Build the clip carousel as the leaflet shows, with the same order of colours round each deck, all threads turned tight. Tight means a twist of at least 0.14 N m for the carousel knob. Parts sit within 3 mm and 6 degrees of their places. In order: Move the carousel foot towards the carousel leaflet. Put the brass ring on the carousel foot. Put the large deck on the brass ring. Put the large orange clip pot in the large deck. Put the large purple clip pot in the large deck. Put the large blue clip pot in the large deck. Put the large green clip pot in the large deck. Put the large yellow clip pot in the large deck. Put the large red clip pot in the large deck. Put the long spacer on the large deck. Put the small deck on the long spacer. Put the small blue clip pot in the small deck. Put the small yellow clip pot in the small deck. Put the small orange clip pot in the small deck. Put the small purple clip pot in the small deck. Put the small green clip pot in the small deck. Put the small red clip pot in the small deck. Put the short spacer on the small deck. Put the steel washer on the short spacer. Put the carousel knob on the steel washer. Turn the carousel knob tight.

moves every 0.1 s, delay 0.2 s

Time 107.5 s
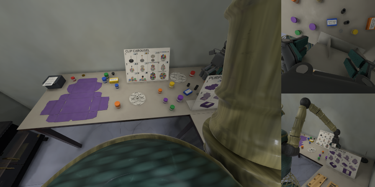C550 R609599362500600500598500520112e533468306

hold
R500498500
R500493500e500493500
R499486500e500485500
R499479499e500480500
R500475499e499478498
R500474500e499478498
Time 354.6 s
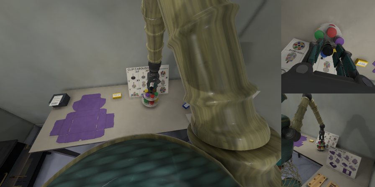C550 R523647385500600500404500473042e509487323

R500500501500449500500
R499500500500449500500
R499499500500449501500e536498507
R500499500500449501500
R500500501500449500500e536501507
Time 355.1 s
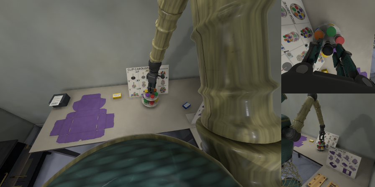C550 R523647385500600500479500402042e532484328

R499500500500449500500
R499500500500449500500
R500500500500449500500
R500500500500449501500
R499499500500449501500e540508508
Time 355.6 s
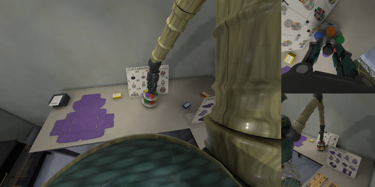C550 R522647385500600500570500428042e550485332

R499499500500449500500
R499500500500449500500e539512507
R499500500500448500500
R500500500500448501500
R500500499500449501500e540518507
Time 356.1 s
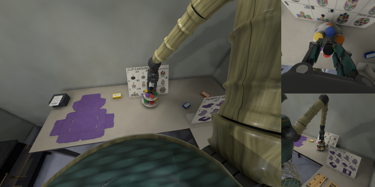C550 R522647385500600500598500519042e571491336

R499500499501449500500
R499500499501449500500e535520506
R499500499500449500500
R500500500500449500500
R500500499500449500500e529522504
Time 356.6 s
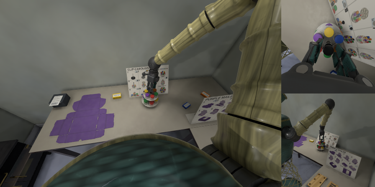C550 R522647385500600500539500592042e591502339

R499499499500448500500
R500500499500448500500
R500500499500449500500e522520503
R500500499500453500500
R500500500500471500500
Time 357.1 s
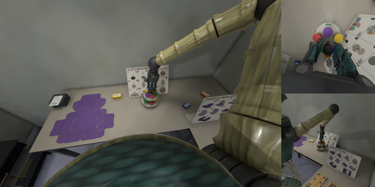C550 R522647385500600500453500588042e601511341

R500500500500490500500
R499500499
R499500499500500500479
hold
hold
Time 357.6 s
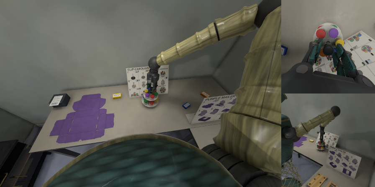C550 R522648385500600500425500566040e607516342

hold
R500500500500504500500
R500500500500522500500e495495499
R500500500500542500500
R500500500500551500500
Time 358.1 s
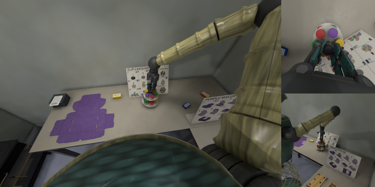C550 R522648385500600500430500571029e606516342

R499500500500552500500e479481497
R499500500500553500500
R500500500499553500500
R500500500499552499500e471479496
R500500500499552499500
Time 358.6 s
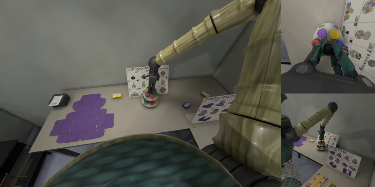C550 R522647385499600500518500598029e596506340

R500500500500552499500e467480495
R500500499500552499500
R500500500499552500500
R500500499499552499500
R500500499500552499500e459484494
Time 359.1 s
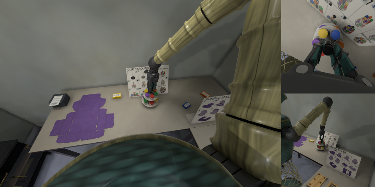C550 R522647385499600500592500539029e579495337

R500500499500552499500
R500500499500552499500
R500500499500552499500
R500500499500552499500e463493493
R500501499499552499500
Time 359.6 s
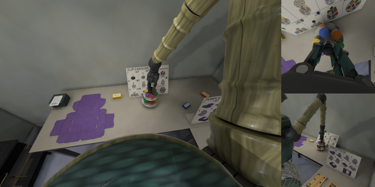C550 R522647385499600500583501444029e558487334

R500501499499551499500
R500501499499551499500
R500501499499552499500
R500501499499552499500e465500493
R500501499499552499500
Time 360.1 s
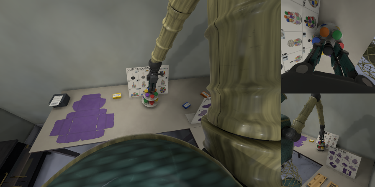C550 R523647385499600500498500400029e539484330

R500501499499552499500
R500501499499551499500
R500501499499552500500e466506493
R500501499500552500500
R500501499500548499513e466508493
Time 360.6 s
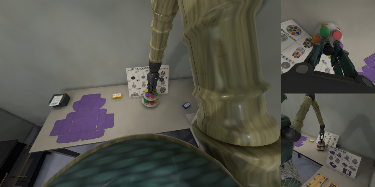C550 R523647385500600500415500447029e520485326

R500501499499529499500
R500501499499510500500
hold
hold
hold
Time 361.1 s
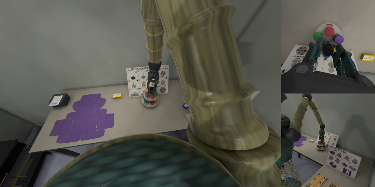C550 R522648385500600500400500501042e507488323

hold
hold
R500499500500478500500
R500499500500456500500
R501499500501449500500
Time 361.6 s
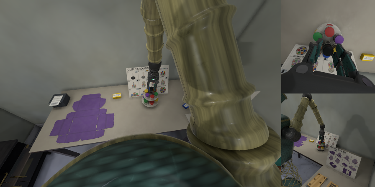C550 R522648385500600500401500487042e510487324

R501500500501449501500
R500500500500449500500e538495509
R500500501500448500500
R500500501500448500500
R500500500500449500500
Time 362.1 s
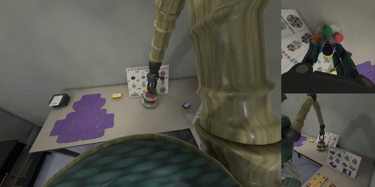C550 R523648385500600500456500410042e529484328

R499499500500450500500
R499499500500449500500
R500500500500449500500e538504508
R500500500499449501500
R500500501499449501500
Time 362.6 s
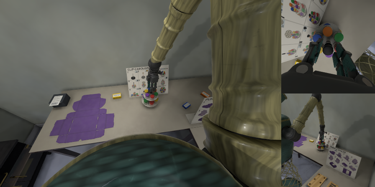C550 R522648385500600500550500413042e547485332

R499500501500449500500
R498500500501449500500
R498499499501449500500e538512506
R499499499500449500500
R501500500500449500500
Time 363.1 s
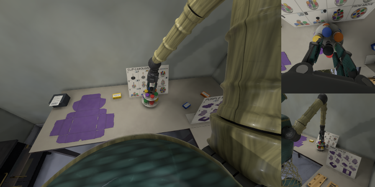C550 R522647385500600500600500494042e567490335

R500500500500449501500
R498500499500449500500e539521507
R499500499500449500500
R500500499500449500500
R499500499500449500500e531520504
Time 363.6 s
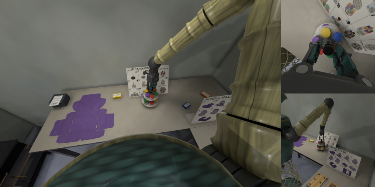C550 R522647385500600500561500580042e587500339

R499500499500449500500
R500500499500449500500
R500500499500449500500e524521503
R500500499500448500500
R500500500500452501500
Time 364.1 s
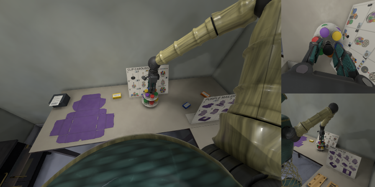C550 R522647385500600500468500595042e602511341

R500500500500470501500
R499499500500490500500
R499499499e502502501
R499500499500500500479
hold
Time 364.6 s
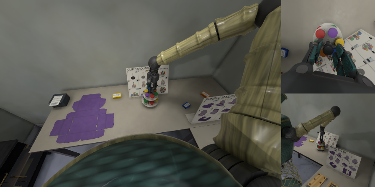C550 R522647385500600500429500570042e607516342

hold
hold
R500500500500504500500
R500500500500522500500
R500500500500542500500e485485498
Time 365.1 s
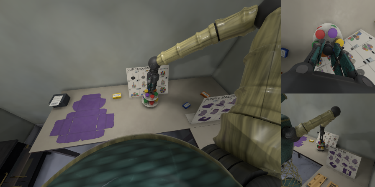C550 R522648385500600500430500571029e607516342

R499500500500551499500
R500500500500552499500e478481497
R500500500500551499500
R500500500499551500500
R500500500499552500500e472480497
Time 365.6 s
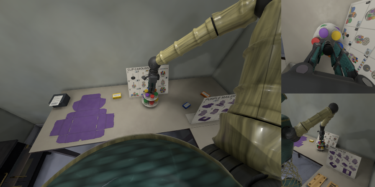C550 R522647385500600500502500600029e599509341

R500500500499552499500
R500500499499551499500e467480495
R500500499500552499500
R500500499500552499500e464482494
R500500499499551500500
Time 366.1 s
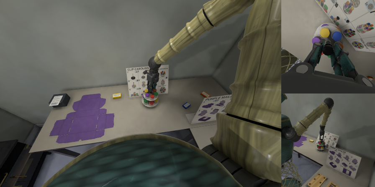C550 R522647385499600500589500545029e579495337

R500500499499551500500
R500500499500552499500
R500500499500552499500
R500500499499551499500e462491494
R500501499499551499500
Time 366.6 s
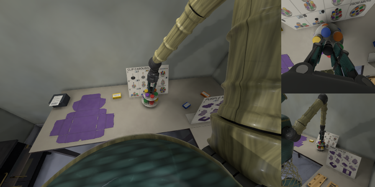C550 R522647386499600500591501459029e563488335

R500501499499551499500e463494493
R500501499499551499500
R500501499499551499500e463497494
R500501499499551499500e463498494
R499501499499551499500e464500494
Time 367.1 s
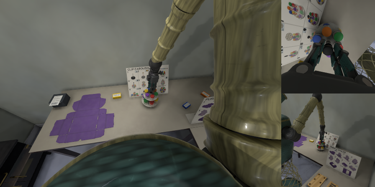C550 R523647385499600501507501400029e540484330

R499501499499552499500
R500501499499551499500e465503493
R500501499499551499500
R500501499499552500500
R500501498499553500500e463507493
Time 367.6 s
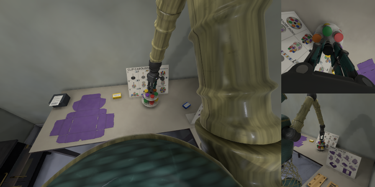C550 R522647385500600500421500438029e522485326

R500501498500549499500
R500500498500531499500
hold
R500500498
hold
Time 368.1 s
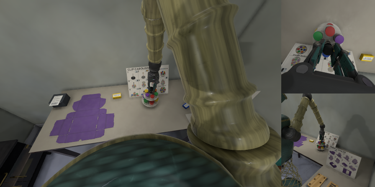C550 R523647385500600501400500500029e508488323

R500500498499500500513
hold
hold
R500500500500500500500
hold
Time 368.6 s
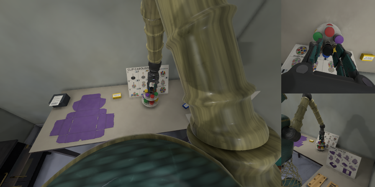C550 R522648385500600500400500500042e507488323

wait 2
R500491499e501495494
R500482499e500489488
R500474499e498486482
R502469498e498484478
R508467493e502481476
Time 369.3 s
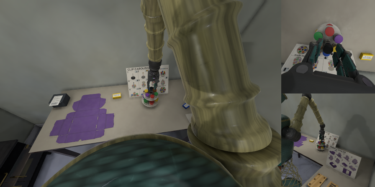C550 R522644385500600500400500500042e507485320

R516468488e507479475
R525472481e514479477
R531478475e519479479
R530483476e519482481
R526487479e515486484
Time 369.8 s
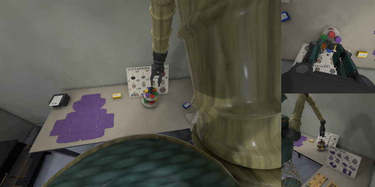C550 R531626378500600500400500500042e513472305

R519491484e510490488
R513493489e506494492
R507497494e502497496
Re499500499
hold
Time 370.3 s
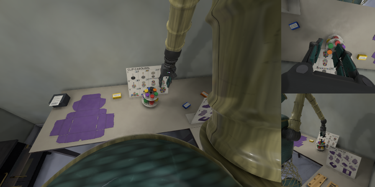C550 R542620369499600500400499500042e519467299

hold
hold
hold
hold
hold
